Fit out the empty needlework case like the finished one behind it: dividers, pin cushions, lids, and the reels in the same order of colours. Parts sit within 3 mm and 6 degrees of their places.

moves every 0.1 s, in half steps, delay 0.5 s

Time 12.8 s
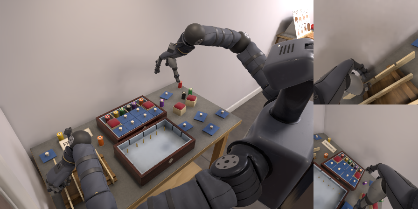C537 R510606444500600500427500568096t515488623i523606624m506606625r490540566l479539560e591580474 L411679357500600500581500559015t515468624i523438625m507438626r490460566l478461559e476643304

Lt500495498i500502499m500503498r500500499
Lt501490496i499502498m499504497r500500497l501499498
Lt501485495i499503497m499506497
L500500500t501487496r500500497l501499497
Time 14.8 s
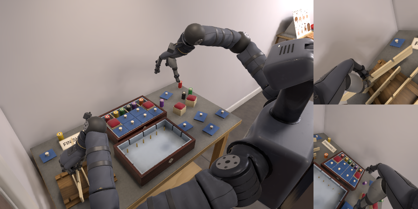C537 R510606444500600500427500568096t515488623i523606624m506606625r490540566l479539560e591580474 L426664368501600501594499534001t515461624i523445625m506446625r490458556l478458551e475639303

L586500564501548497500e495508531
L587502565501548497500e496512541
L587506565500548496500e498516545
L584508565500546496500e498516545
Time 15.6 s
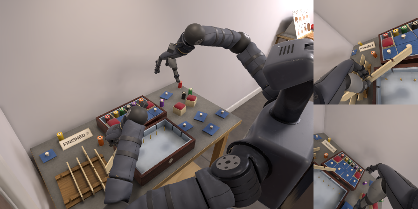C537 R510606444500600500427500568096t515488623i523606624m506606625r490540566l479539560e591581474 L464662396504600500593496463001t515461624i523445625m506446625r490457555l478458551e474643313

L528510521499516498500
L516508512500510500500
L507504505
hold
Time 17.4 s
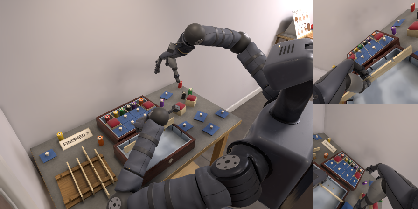C537 R510606444500600500427500568096t515488623i523606624m506606625r490540566l479539560e591580474 L489666414502600504562502422001t515461624i523445625m506446625r490457555l478458551e475650323

L500502500
hold
L500500500
hold
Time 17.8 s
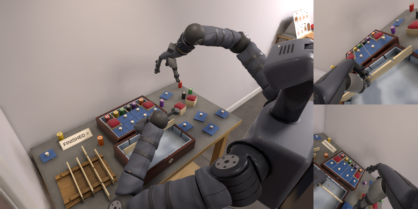C537 R510606444500600500427500568096t515488623i523606624m506606625r490540566l479539560e591580474 L489669414502600506561503421001t515461624i523445625m506446625r490457555l478458551e476651321

hold
L498500497
L495500496
L499502498499498503500
L500506500498498504500
L501508502496500505500
L501510502
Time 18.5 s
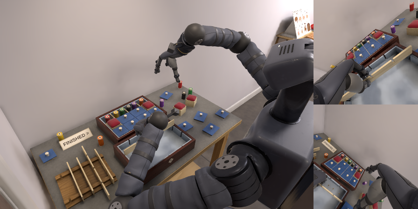C537 R510606444500600500427500568096t515488623i523606624m506606625r490540566l479539560e591580474 L489670414502600506561503421001t515461624i523445625m506446625r490457555l478458551e476652321

L503514501
L503520501498500501500
L500524500
L500526500
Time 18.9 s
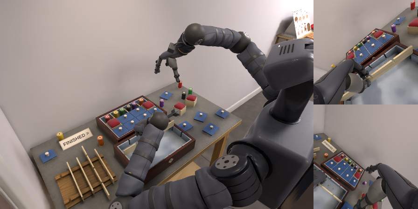C537 R510606444500600500427500568096t515488623i523606624m506606625r490540566l479539560e591580474 L489671413501600505562503421000t515461624i523445625m506446625r490457555l478458551e476652320

L500522500
L500516500
hold
hold
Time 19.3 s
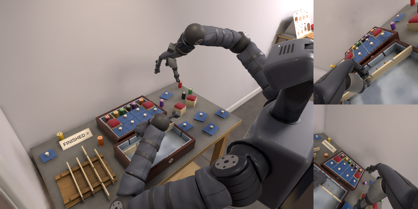C537 R510606444500600500427500568096t515488623i523606624m506606625r490540566l479539560e591580474 L489674414499600503562503421001t515461624i523445625m506446625r490457555l478458551e477653321

hold
hold
hold
Lt500494498i500503499m500503499
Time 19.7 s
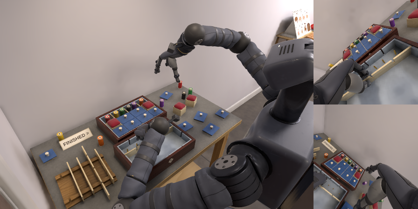C537 R510606444500600500426500568096t515488623i523606624m506606625r490540566l479539560e591580474 L489679414499600503562503421001t515461624i523445625m506446625r490457555l478458551e478655320

L502498499500498500500t500501500i500501500m500501500
Lt500502500i500498500m500499500
Lt500502500i500497500m500497500
Lt500503500i500496500m500496500
L500496500t500507500i500493500m500491500r500501502l500501501
L497484499500498500500t500506500i500494500r501504504l501503503
L493472495500494500500r500501505l500501504
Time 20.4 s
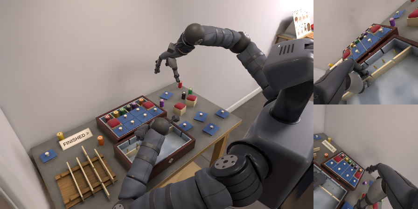C537 R510606444500600500427500568096t515488623i523606624m506606625r490540566l479539560e591580474 L489679414499600503562503422002t515462625i524445626m506446626r490457555l478458551e478655320

L476458482500478500500r500501503l501501503e489476504
L456450468500462500500r500499505l501501505
L439458455500448500500
L429474446499440498500l500500504
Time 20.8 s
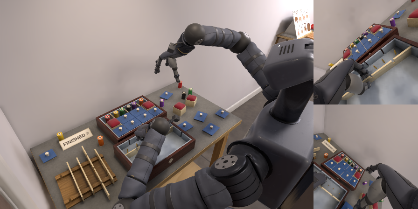C537 R510606444500600500427500568096t515488623i523606624m506606625r490540566l479539560e591580474 L489679414499600503562503422011t515467625i523440626m506441626r490457556l478458551e478655320

L425488447499438498500r500500502
L425496447497436499500t500498500i500501500m500502500r500501502e495486487
L424504445497436499500t500494498i500503499m500504498r500501501l501500500e490468483
L425506447497436499500t500499500i500501500m500501500r500501501e485454479
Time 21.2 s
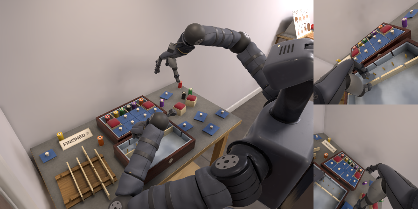C537 R510606444500600500427500568096t515488623i523606624m506606625r490540566l479539560e591580474 L484670410498600503574503433019t515470625i524436626m506436626r490459561l479461556e476651320

L424510445499436498500t499500500i500501500m500501500e486450480
L425514447500438500500t500501501e488452479
L430518448500440500500e490456487
L435518452499444498500e492462493
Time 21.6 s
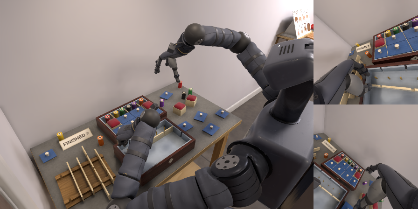C537 R510606444500600500426500568096t515488623i523606624m506606625r490540566l479539560e591580474 L470667400499600502595502467019t515470625i524436626m506436626r490459565l478461559e475648317

L446518460499454498500e495476496
L460516470500466500500e497486499
L473514481500478500500e498492501
L484510488500488500500e498492501
